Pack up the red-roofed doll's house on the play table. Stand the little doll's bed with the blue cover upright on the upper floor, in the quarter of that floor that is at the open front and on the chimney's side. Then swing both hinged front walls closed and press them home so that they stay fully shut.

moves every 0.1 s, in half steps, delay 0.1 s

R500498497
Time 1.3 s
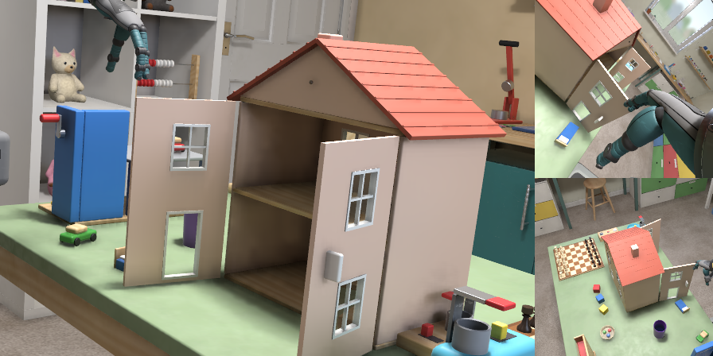C511 R444525572500600500566500425081t513490603i518589604m503590605e372447540

R500504497497496500500
R502514499494490499500
R503530500489480499500t500503501i500498501m500499500
R504544502484470500500t500507502i500495501m500497500
R505556503480462498500t500502500i500499500m500499500
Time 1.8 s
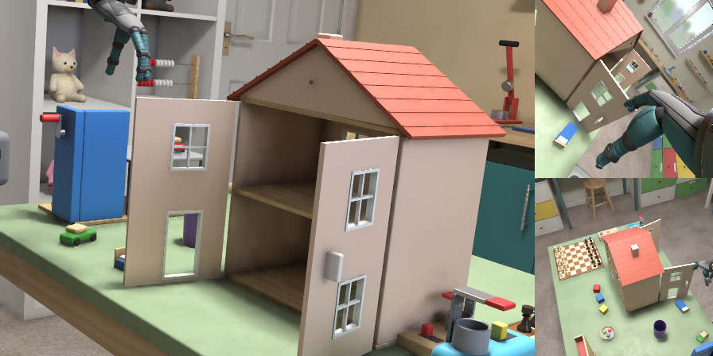C511 R445527572500600497569498427081t513490603i518589604m503589605e373448541

R505564503477458498500t500509502i500494501m500496500
R505568503476454499500t500499500i500501500m500498500
R505572503476454499500t500499500i500499500m500499500
R505572503476452499500t500499500i500499500
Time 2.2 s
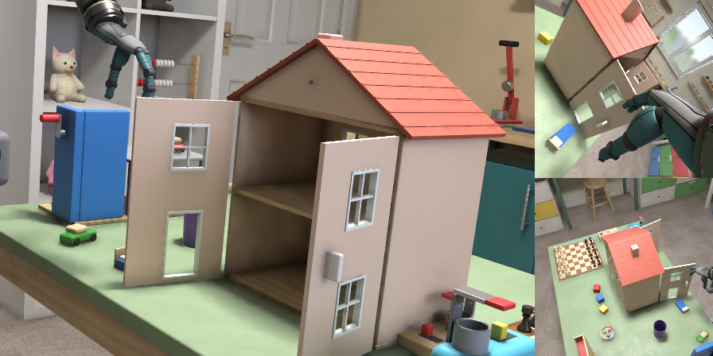C511 R446536572503599486582490443076t513497605i518584606m503586605e376449543

R505572503476452499500t500499500i500499500m500499500
R504572502476452499500t500501500i500499500m500499500
R504572502477452500500t500507501i500496501m500497500
R504572502477452500500t500501500i500498500
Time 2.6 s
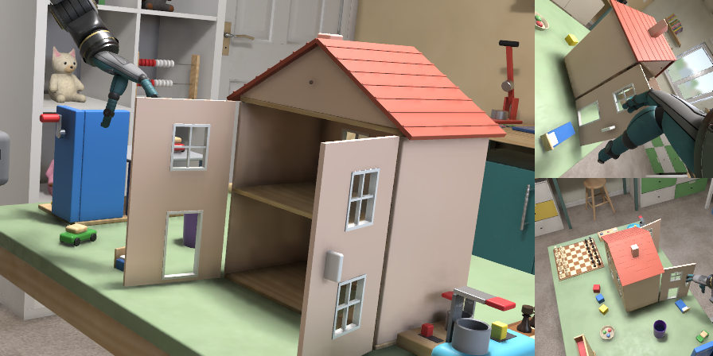C511 R447547573508596474593484467078t513495605i518584605m503586605e380452547

R506572501477452500500t500505501i500496501
R506572501477452500500t500512501i500492501m500495500
R504572502476452502500t500500499i500501500m500499500
R504572502476454502500t500506500i500497500m500497500
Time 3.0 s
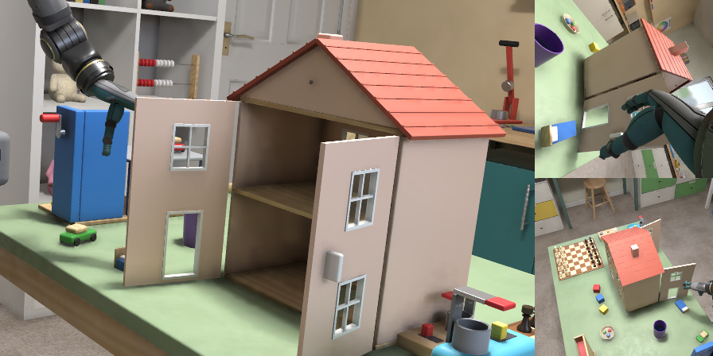C511 R448557573514593466598482491071t513499605i518580606m503583605e384456552

R504572502476452502500t500493499i500503499
R506572501478452502500t500502500i500499500m500497500
R506572501478452502500t501513500i500493500m500493500
R504572499478452502500t500499500i500501500m500499500
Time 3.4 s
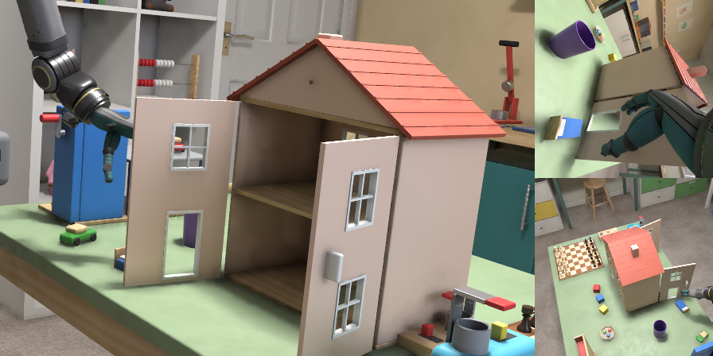C511 R449569573524588458596484521065t513501605i518578606m503580605e390461557

R503570500478452502500t500506500i500495500m500497500
R504570499478452502500t500490499i500506499m500504500e530548527
R504570499478452502500i500504499m500503500e530550524
R503570497480452504500t500492499e529552523
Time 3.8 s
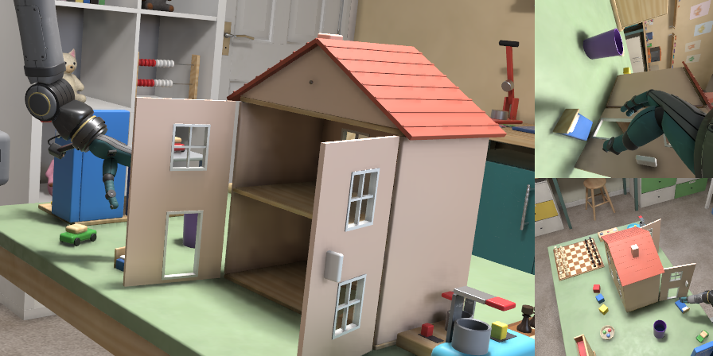C511 R451580573534583455588489546057t513507606i518575606m503577605e395468561

R503566497481452502500
R503558497484458503500
R502548496486464501500
R500534497490476500500
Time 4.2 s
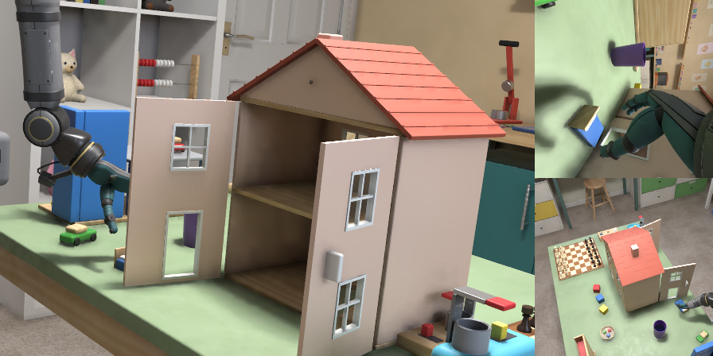C511 R452590573544578456574496567068t513499605i518580605m503580605e399476564

hold
R502508499497494500500
hold
hold
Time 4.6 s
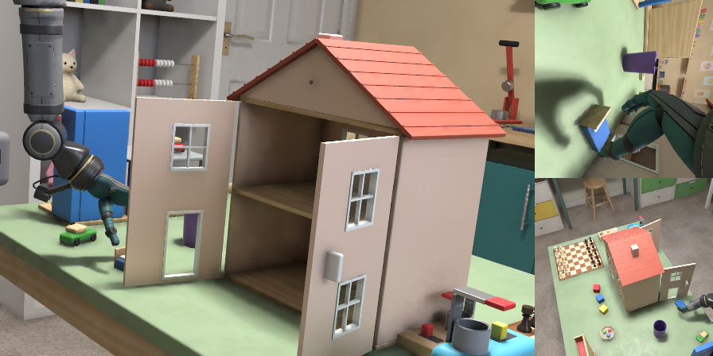C511 R452594573548576457567500574068t513499605i518580605m503580605e401480565

hold
hold
hold
R499498496
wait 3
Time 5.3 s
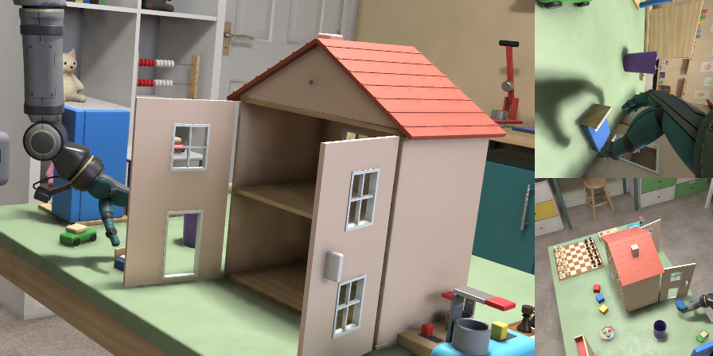C511 R452595573548576457567500575068t513499605i518580605m503580605e401480565

R500500497t500499500
R507518489500498500500t500499500i500499500
R513536481500496500500t500505500i500496500m500498500
R520550476t500501500i500498500
R518554478t500503500i500495500m500495500
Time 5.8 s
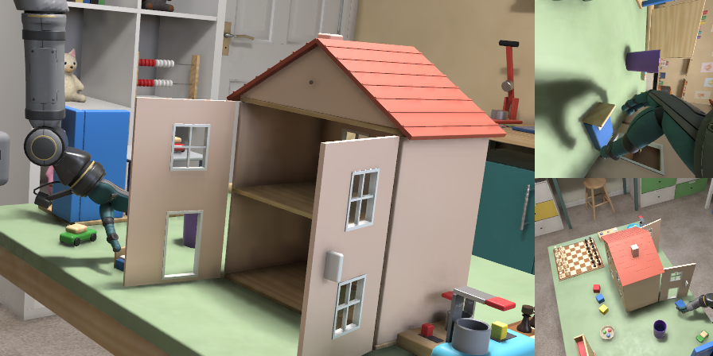C511 R453598572549576457566500575065t513500605i518578605m503579605e403481565

R516548482t500503500i500496500m500495500e523546500
R511538486i500496500m500495500e515538503
R508524491
R505512493t500503500
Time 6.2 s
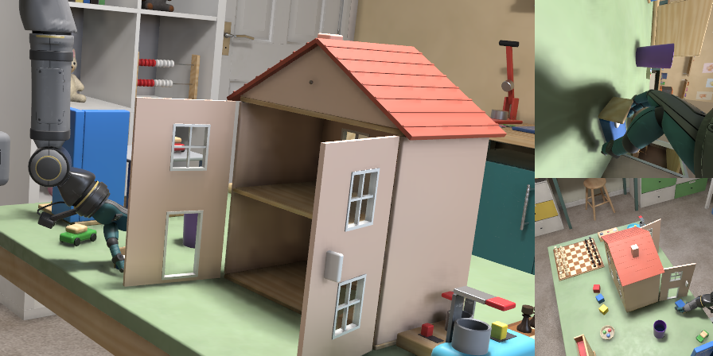C511 R456605569549576458565500576058t513503605i518573605m504574605e407489564

Ri500497500m500499500
Rt500507500i501494500m500497500
Rt500511500i501491500m500495500
Rt500512499i501490500m500494499
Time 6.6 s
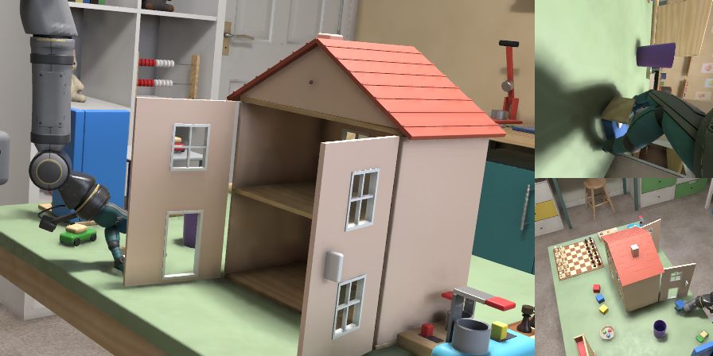C511 R456605569550576458565499576051t513508605i517571605m504572605e407490564

Rt500512498i501488499m500494499
R498504494500500503500t500511498i501487499m500492499
hold
R496502495i501488499m500492499
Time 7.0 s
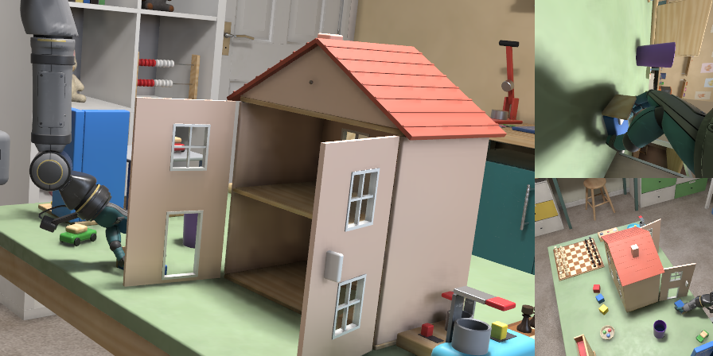C511 R456605569550576459565499576041t513514604i517567605m503568605e407490564

R496496495t500511498
R496488495
R497474497t500512498m500494499
R499458498
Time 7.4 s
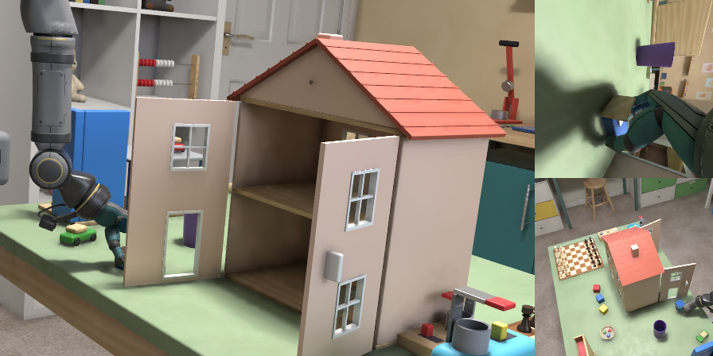C511 R456605569549577458565500576041t513512604i518565605m503566605e407490564

R499448498
R499446498
R499458498t501514498i500492499m500495499
hold
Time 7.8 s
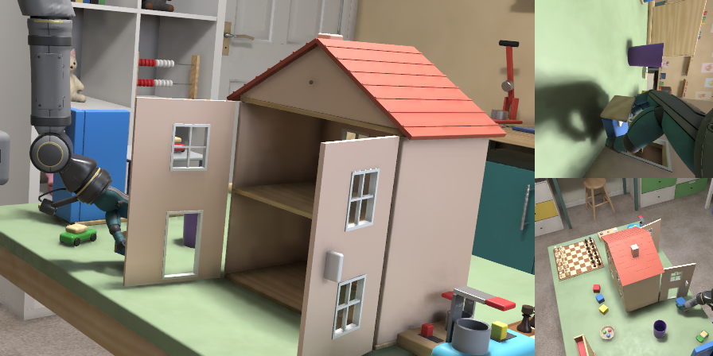C511 R456597569549577458565500576041t513512604i518565605m503566605e405483562

hold
Rt501510499i500494499m500497499
hold
hold
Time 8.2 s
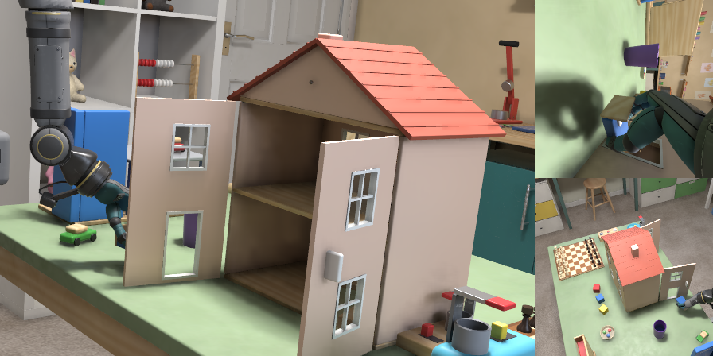C511 R456595569549577458565500576041t513512604i518565605m504566605e404480561

R503474503t501512498i499493499m500496499e486480501
R505448509500496500500t501514498i499492499e473458496
R508412517500494500500m500495500e456428484
R511388520500492500500i500491499e445410470
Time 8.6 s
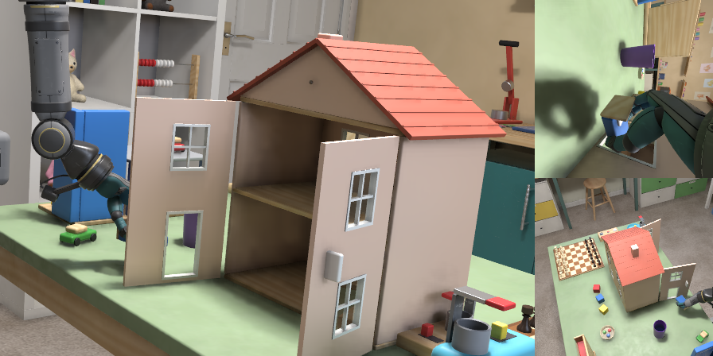C511 R456593570549577458565500576041t513512604i517565605m504566605e403478561

R513368523500490500500m500495499e433402459
R515358524500488500500t501511499i500493499m500496499e424402451
R516352523500486500500t501509499i500494499e419408445
R518350519500486500500t501511499i500493499e415418440
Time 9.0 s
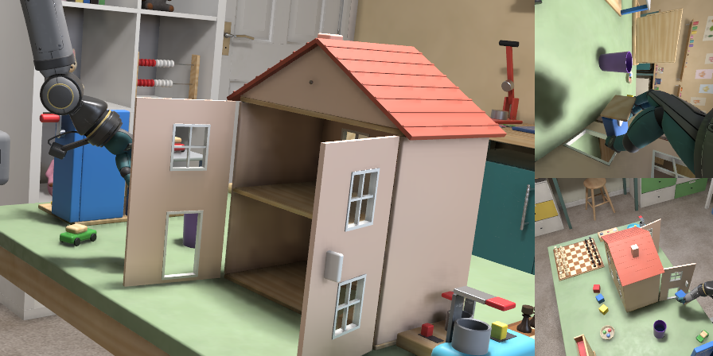C511 R458572574551577461560500580041t513512604i517565605m503566605e394464556

R519350513500484500500t500513498i500492499e417428436
R522350508500484500500t500511498i500493499e420440433
R527350499500482500500t500513498i500492499
R532352489500482500500t500511498i500493499
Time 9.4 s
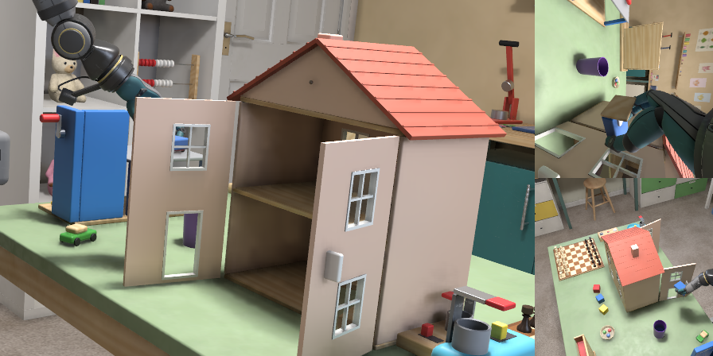C511 R462549576554577466553500585041t514512604i517565605m503566605e381452547

R541360472500484500500t500510499i500494499m500497499
R552372453
R565396427500498500500t500512499i500493499m500496499
R575426406500504500500t500513498i500492499
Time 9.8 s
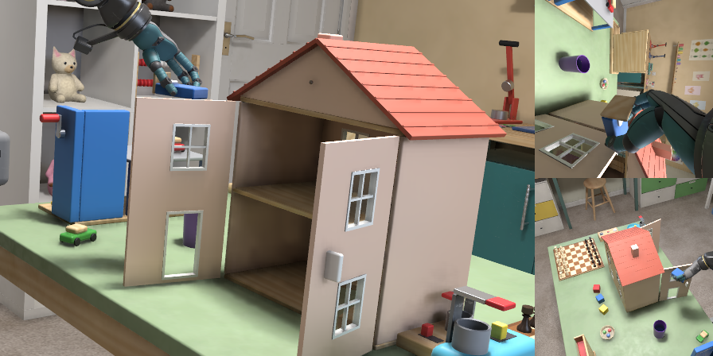C511 R468529573557577470547500588041t513512604i517565605m503566605e372447537

R581466390t500514498i500491499m500495499e534506459
R583502384502504499500
R581538390502500499500
R576564400502496499500t501512498i500493499m500496499
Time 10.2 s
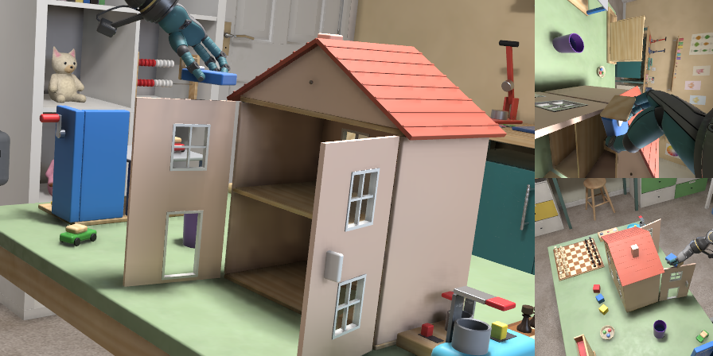C511 R480524557556577468548501587041t513512604i517565605m503566605e376447531

R573588418502490499500t501513498i500492499
R569602436502486499500t501514498i500491499m500495499
R571612463502484496500
R572616488502484496500
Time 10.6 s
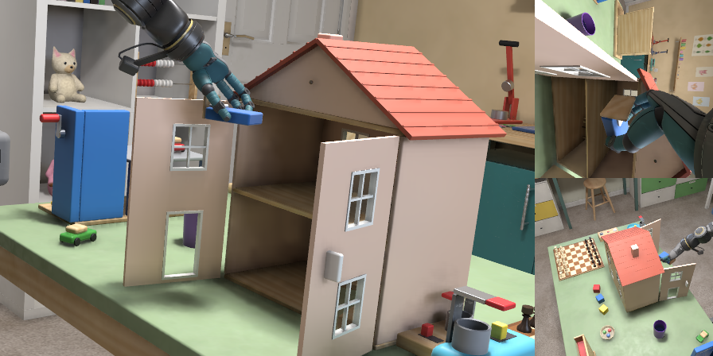C511 R491538546557577471544501590041t513512604i517565605m503566605e390455515

R577616515500484497500
R580610535500486497500
R578594552500488500500
R573576559
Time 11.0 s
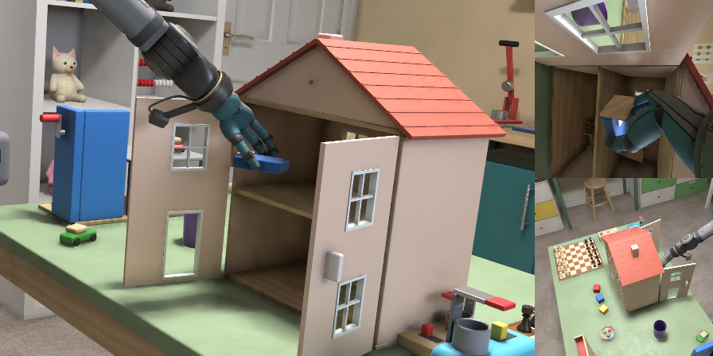C511 R503555548560577477537499593041t513512604i517565605m503566605e406473505

R563550559499492498500
R555528556
R543516547
R534514539499496498500
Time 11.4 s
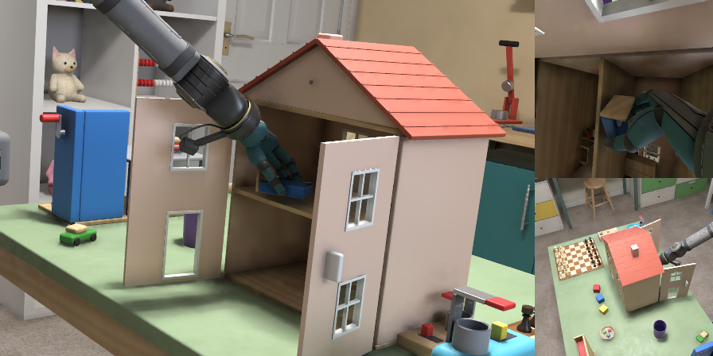C511 R513563556560577479534499594041t513512604i517565605m503566605e415482517

R525514528
R517516517t500509499i500494499m500497500
R510512510t500503500i500498500m500499500
R504506505t500499500i500501500m500501500
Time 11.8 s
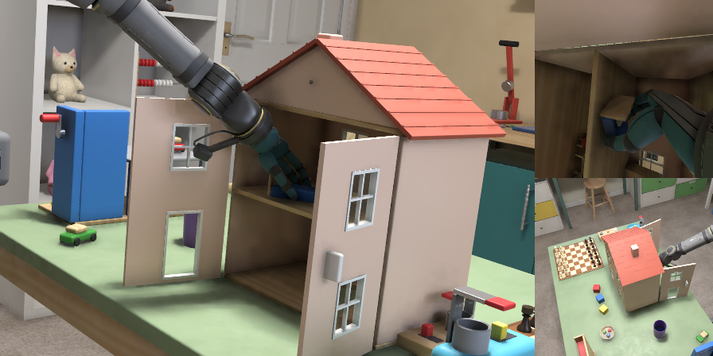C511 R517566560561577479533499595041t513512604i517565605m503566605e418486526

Rt500499500i500502500
Rt500499500i501503500m500502500
Rt500499500i501504500m500503500
R499502498t500496500i501508501m500506500
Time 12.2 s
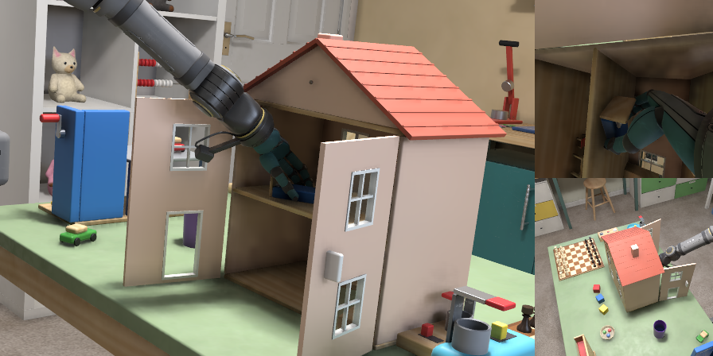C511 R518566561561576480533499595044t513509605i517565605m503567605e418488527

Rt500490500i501516500m500510500
Rt500491500i502518500
Rt500495500i502516499
Ri502510499
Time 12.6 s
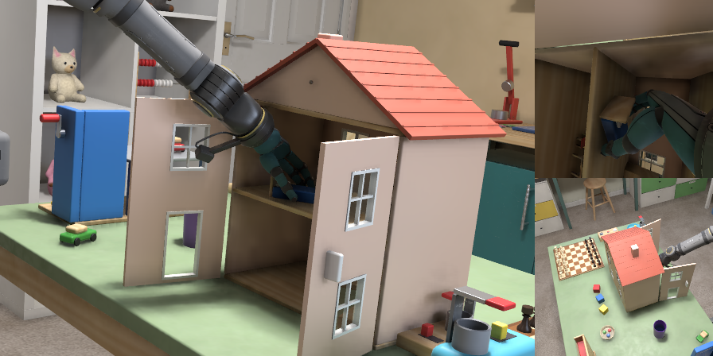C511 R518566561561576480533499595064t513501605i517579605m503576605e418488527

R497496500i502505499
R499490498i502501499
R497484497503500500500i502499500
R498480494507500497500i500495501
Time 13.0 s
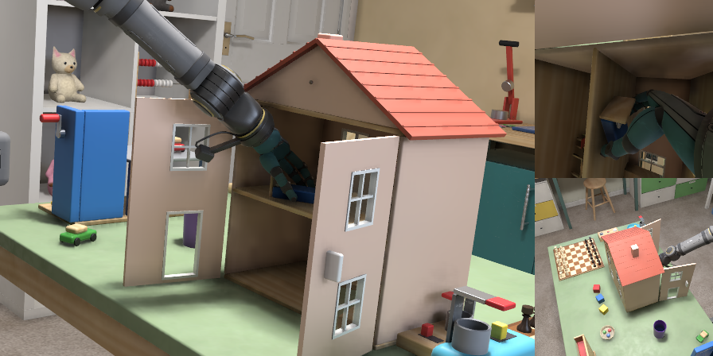C511 R518565561561577480532499595068t513501605i519585604m503577605e418487527

R495478491513500497500i499494501
R493474485516500495500i499494501e495502430
R480472475523500497500e488502409
R464468462527500499500t500502500i500498500m500498500e475498386
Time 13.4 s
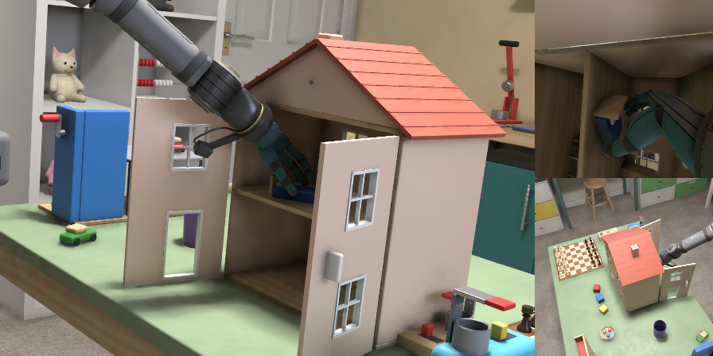C511 R517562560562577484533493594065t513501605i518579605m503577605e417486522

R437462448532502502500m500499500
R414454438537502504500t500506500i500496500m500498500
R397440439539506507500t500503500m500496500
R389428446540508508500i500498500m500499500
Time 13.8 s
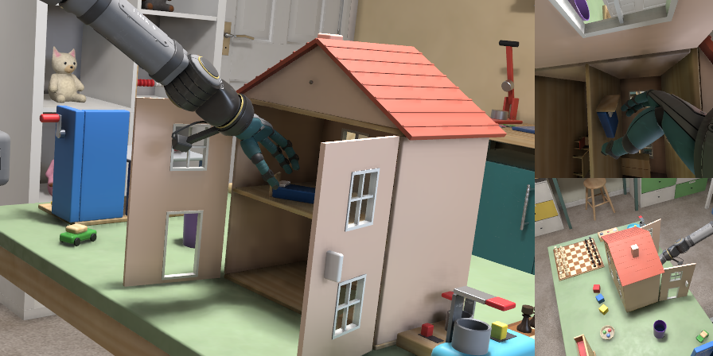C511 R508557553561579496534478591060t513504605i518576605m503576605e412486503

R386416461537510511500t500506500i500496500m500497500
R389408474534512514500t500504500m500496500
R392402490531514516500t500504500i500495500m500495500
R393400502528516519500t500504500i500495500m500495500
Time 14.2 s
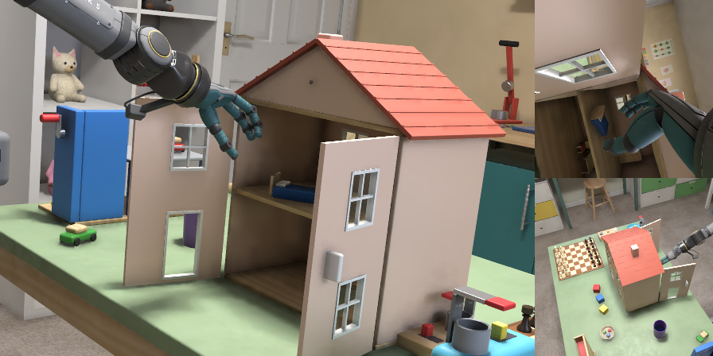C511 R494546547558581507540464585052t513508605i518572605m503573605e397483483

R395400516525518521500i500495500m500495500
R395402526525520524500t500504500i500495500m500495500
R397414537523524528500t499504500i500495500m500495500e425466486
R399434543522526534500i500495500m500495500e438464496
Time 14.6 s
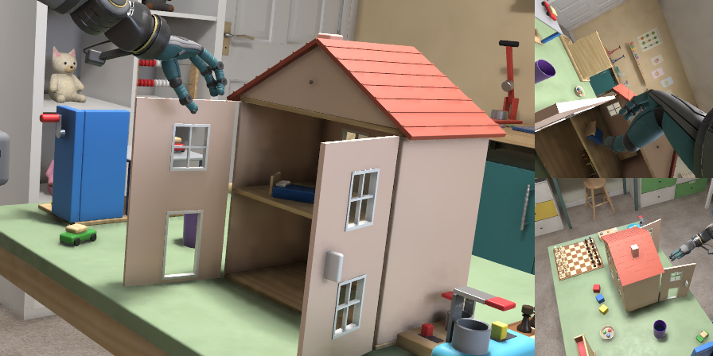C511 R478531549551585514551457575043t513512605i518567605m503567605e382479476

R406468546522526536500t500504500i500495500m500495500e460474501
R414504544520526538500t500506500i500495500m500495500
R428542532519524539500t500505500i500495500m500495500
R442572521517522537500t500506500i500495500m500495500
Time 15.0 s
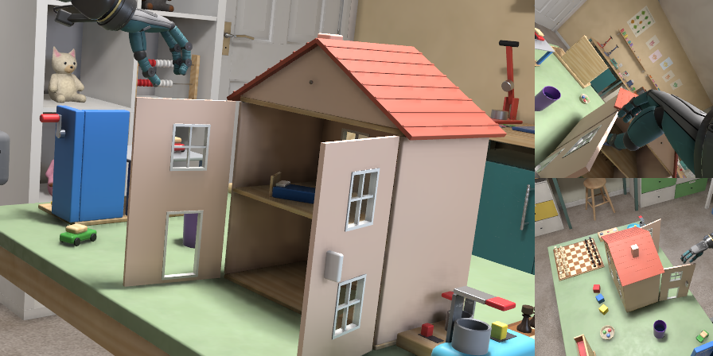C511 R461525556536592518569461560031t513517605i518560605m504560605e374475475

R458582511514518533500t500505500i500495500m500495500
R470576504511514527500t500505500i500495500m500495500
R482554499t500505500
Rt500505499i500497499m500499499
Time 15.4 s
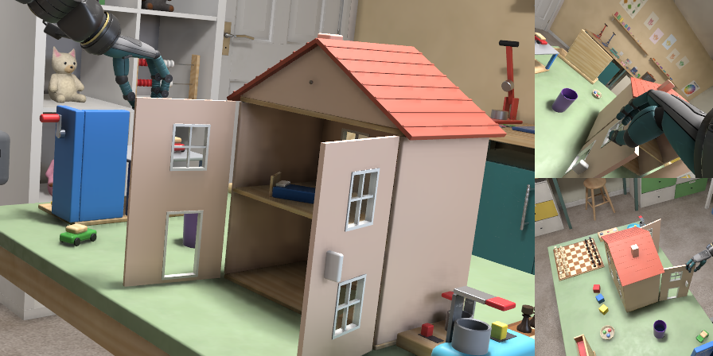C511 R455535558523595522580469551021t513522605i518555606m504555605e377479473

R494514499501502504500t500502500i500499500m500499500
Rt500501500
R499500498
hold
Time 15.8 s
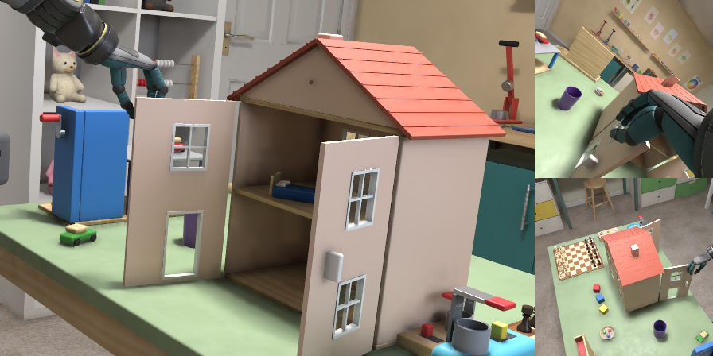C511 R453539559519595523582471549015t513525605i518553605m504553605e378481473

hold
R507500487500500497500t500501500
R515500475501500492500
R525502461501500489500
R532502451501498486500
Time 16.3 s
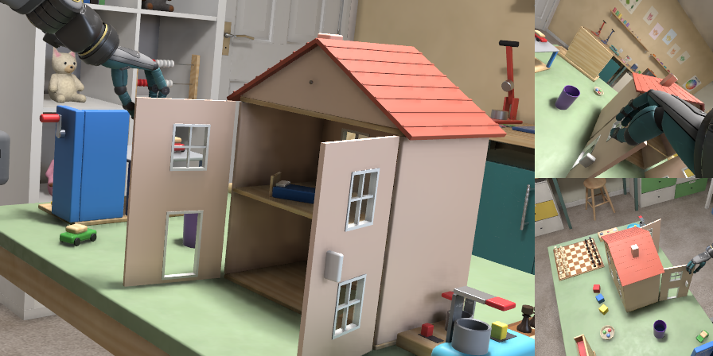C511 R455539557521595523582470549014t513526605i518553605m504553605e377481472

R543502439501498482500
R556500429501498479500
R571500422502500477500
R584502419504500476500
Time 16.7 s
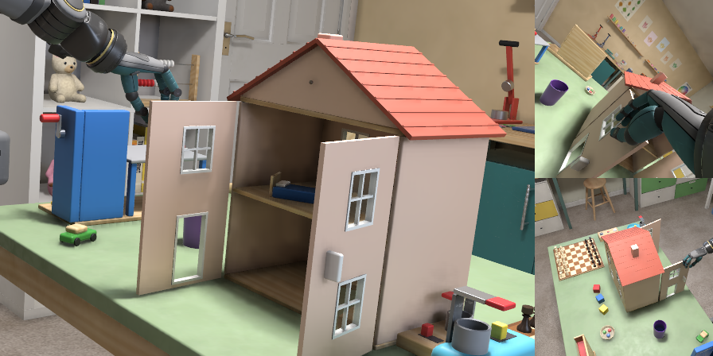C511 R462539548530592524578462550014t513526605i518553605m504553605e374484470

R596504428505500475500
R607506439505500475500
R613508455505500475500
R618508471505500475500
